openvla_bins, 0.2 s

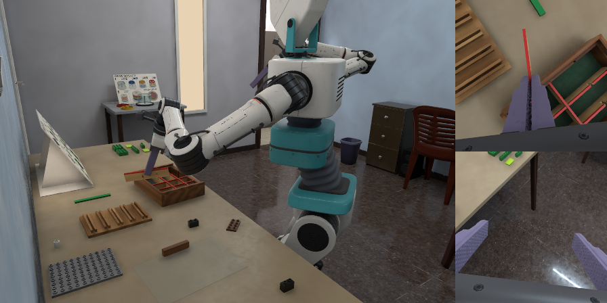R 151 -321 1596, -64 61 46, 47 -16 87, 128. L -286 71 1192, -37 83 42, -11 -48 87, 3. Base. Camera 553, 1 -95 -30

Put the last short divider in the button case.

128 128 128 128 128 128 255 133 121 157 118 102 122 0 128 128 128
